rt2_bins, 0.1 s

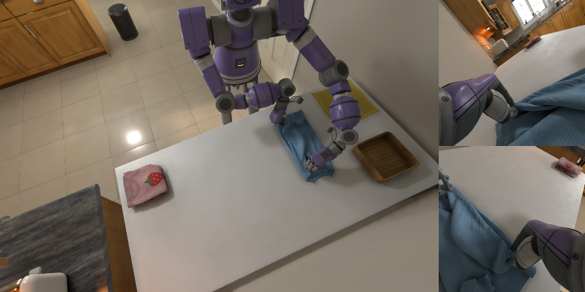R 280 187 840, 0 42 -91, 45 -81 -38, 0, tips 6 40 122, 17 52 124, 6 43 72, -10 40 64. L 540 241 831, 13 -28 -95, -37 88 -31, 0, tips 15 -40 123, 17 -55 125, 7 -45 63, -10 -43 56. Base. Camera 888 -149 1833, -47 -2 -88, 13 99 -9

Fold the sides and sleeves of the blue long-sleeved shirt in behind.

0 128 128 128 128 128 128 209 129 126 128 128 130 128 128 128 129 128 128 128 128 128 128 128 128 128 255 128 128 128 128 128 128 128 128 128 128 128 128 128 128 128
